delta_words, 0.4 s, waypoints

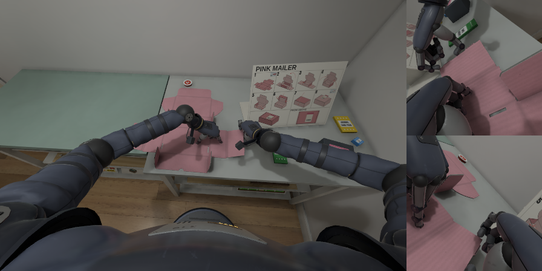R 186 622 390, -2 98 18, -24 -18 95, 30, tips 14 16 107, 16 79 108, 6 44 74, -10 40 66, -21 39 59. L 33 645 369, -2 100 1, -100 -2 -5, 69, tips 15 12 123, 15 -102 125, 6 -44 74, -10 -40 66, -21 -39 59. Base. Head 4 58. Camera 1459, 0 85 53, 100 0 0

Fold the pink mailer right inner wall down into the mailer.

R left 26 up 20 away 2 tipnear 2 tipright 17 open 1t512500499i500500500m500500499r501501499l500500500 L left 3 down 11 near 1 ccw 1 tipleft 2 open 3t500499501i502488495m500500500r500500499l500500499 B500500500 E499499
